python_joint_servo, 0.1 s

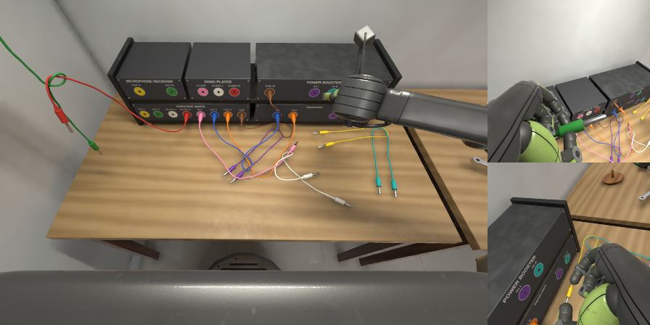R joints 79 52 -86 125 -148 100 -12, 523 -242 269, 71 23 -67, 17 -97 -17, 14, tips 17 27 106, 17 68 108, 6 44 74, -10 40 66, -22 39 59. L joints 133 72 -92 73 130 -89 21, 430 368 584, -11 -66 -74, -98 18 -1, 0, tips 19 -37 105, 18 -57 108, 7 -45 63, -10 -43 56, -22 -42 50. Torso joints 446. Base. Head 0 58. Camera 91 1 640, 52 0 -85, 0 -100 0
right.servo_j([1.386, 0.916, -1.494, 2.174, -2.576, 1.746, -0.218])
right.gripper.move(0.014)
right.move_thumb(0.017, 0.027, 0.106)
right.move_index(0.017, 0.068, 0.108)
right.move_middle(0.006, 0.044, 0.074)
right.move_ring(-0.010, 0.040, 0.066)
right.move_little(-0.022, 0.039, 0.059)
left.servo_j([2.322, 1.249, -1.604, 1.280, 2.265, -1.559, 0.366])
left.gripper.move(0.000)
left.move_thumb(0.019, -0.037, 0.105)
left.move_index(0.018, -0.057, 0.108)
left.move_middle(0.007, -0.045, 0.063)
left.move_ring(-0.010, -0.043, 0.056)
left.move_little(-0.022, -0.042, 0.050)
torso.move(0.446)
base.move(0.000, 0.000, 0.000)
head.move(0.002, 1.017)

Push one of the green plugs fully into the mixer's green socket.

right.move_thumb(0.017, 0.026, 0.106)
right.move_little(-0.022, 0.040, 0.058)
left.move_thumb(0.023, -0.064, 0.085)
left.move_index(0.026, -0.027, 0.080)
left.move_ring(-0.011, -0.043, 0.055)
left.move_little(-0.022, -0.043, 0.050)
